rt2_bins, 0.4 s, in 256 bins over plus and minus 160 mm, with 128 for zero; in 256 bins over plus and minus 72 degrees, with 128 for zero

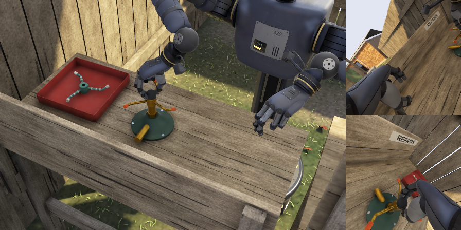R 532 -211 146, 1 0 -100, 55 -84 1, 19, tips 3 31 122, 24 63 124, 6 66 125, -10 43 56, -22 42 51. L 512 169 201, 33 -9 -94, -87 36 -34, 44, tips 15 -18 124, 24 -76 125, 6 -76 126, -10 -40 66, -22 -39 60. Camera 1260 359 980, -59 -39 -71, -56 83 1

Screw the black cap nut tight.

0 128 128 128 128 128 128 243 131 129 127 127 128 128 128 127 127 128 128 128 128 128 128 128 128 128 128 128 128 139 128 128 128 128 128 128 128 128 128 128 128 128 128 128 128
